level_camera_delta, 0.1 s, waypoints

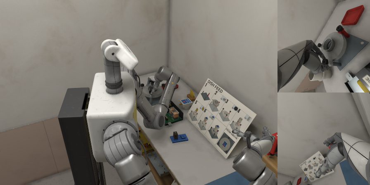R 410 730 804, -10 24 97, 99 12 7, 104, tips 9 -10 133, 25 112 135, 7 113 135, -11 113 131. L 46 1054 1595, -33 94 -10, 29 0 -96, 10, tips 16 -32 134, 17 -69 135, 7 -48 68, -11 -46 60. Base. Camera 1165, -2 55 83, 100 4 0

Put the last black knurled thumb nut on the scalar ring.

R500500500500500500500 L500502500500500500490t502484495i502516495m500500500r500501502 B501499500
